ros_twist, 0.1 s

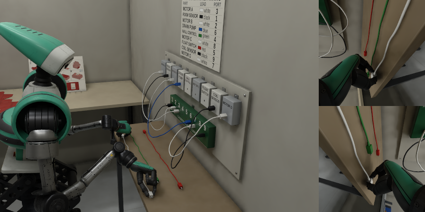R 433 -260 774, -1 -70 -71, 100 -1 0, 3, tips 15 34 124, 16 59 125, 7 45 64, -10 41 57, -21 41 52. L 436 299 775, 0 70 -71, -100 0 0, 3, tips 15 -33 124, 16 -58 125, 7 -44 65, -9 -41 57, -21 -40 52. Base. Camera 143 -1232 1522, 30 89 -34, 95 -32 1

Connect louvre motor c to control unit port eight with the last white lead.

right_twist: {linear: {x: -0.031, y: 0.026, z: 0.130}, angular: {x: -0.04, y: 0.02, z: 0.01}}
right_gripper: {position: 0.000}
right_thumb: {thumb_x: -0.004, thumb_y: -0.028, thumb_z: 0.019}
right_index: {index_x: -0.004, index_y: 0.029, index_z: 0.020}
right_middle: {middle_x: 0.000, middle_y: 0.000, middle_z: 0.000}
right_ring: {ring_x: 0.000, ring_y: 0.000, ring_z: 0.000}
right_little: {little_x: -0.004, little_y: 0.011, little_z: -0.004}
left_twist: {linear: {x: -0.021, y: -0.006, z: 0.119}, angular: {x: 0.08, y: -0.02, z: 0.04}}
left_gripper: {position: 0.000}
left_thumb: {thumb_x: 0.000, thumb_y: 0.000, thumb_z: 0.000}
left_index: {index_x: 0.000, index_y: 0.000, index_z: 0.000}
left_middle: {middle_x: 0.000, middle_y: 0.000, middle_z: 0.000}
left_ring: {ring_x: 0.000, ring_y: 0.000, ring_z: 0.000}
left_little: {little_x: 0.000, little_y: 0.000, little_z: 0.000}
cmd_vel: {linear: {x: 0.000, y: 0.000}, angular: {z: 0.00}}
